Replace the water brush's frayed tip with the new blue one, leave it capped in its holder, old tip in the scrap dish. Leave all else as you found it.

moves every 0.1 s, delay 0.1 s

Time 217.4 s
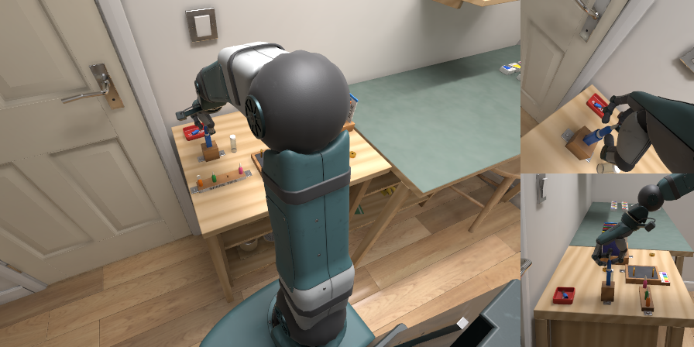C548 R459620400500600500457500591004t508533606i527560607m506544571e509532302

Rt503507499i496493498
Rt507510497i494489496
Rt509508497i495491496
hold
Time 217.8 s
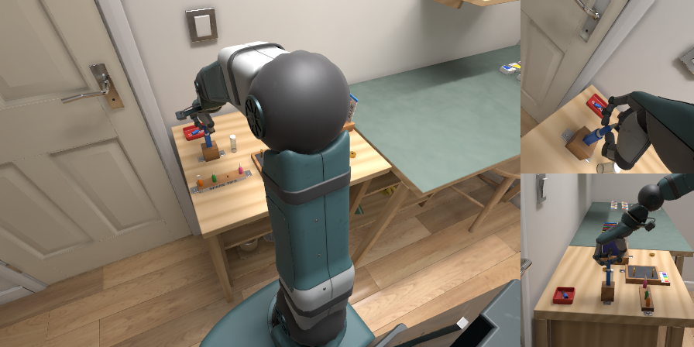C548 R459619400500600500457500590000t509537606i526554607m506544571e510532302

hold
hold
hold
hold
hold
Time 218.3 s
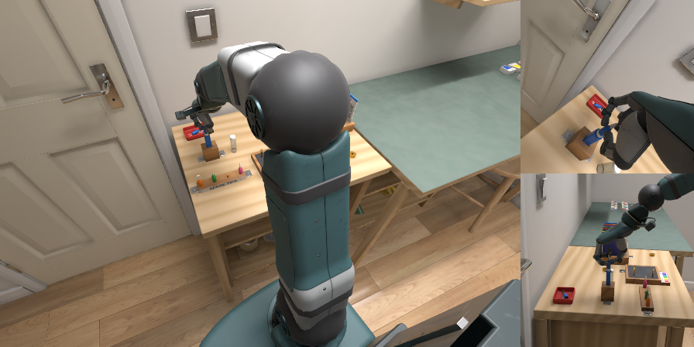C548 R459619400500600500457500590000t512537606i526554608m506544571e509532302

Ri495493495
hold
Rt499499500i498501500
Rt497498500i502502500
Rt496497500i504504500
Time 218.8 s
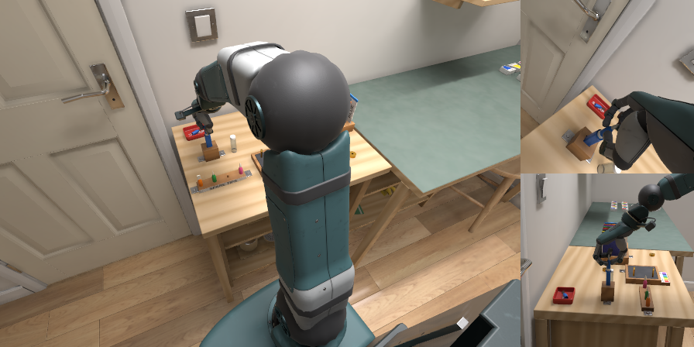C548 R459619399500600500457500590000t513536606i523556608m506545571e510532302

hold
Rt498499500i503502500
Rt498500500i502500500
hold
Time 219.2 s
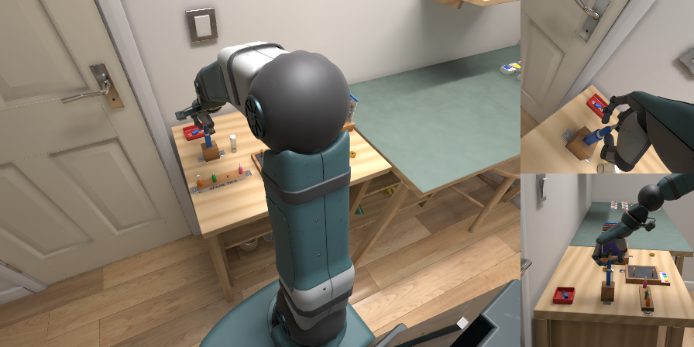C548 R459619399500600500457500590003t509534606i527559608m506544571e509532302

Rt499501500i500498500
Rt503504499i498495498
Rt506509497i495491496
Rt508511496i494489495
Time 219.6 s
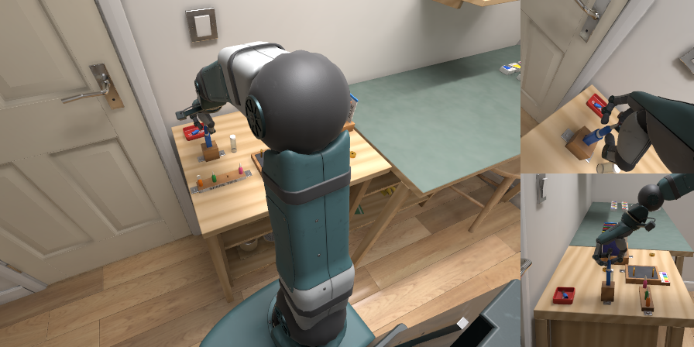C548 R459619400500600500457500590000t509536606i527556607m506544571e509532302

Rt507507498i495492497
hold
hold
Ri498493495
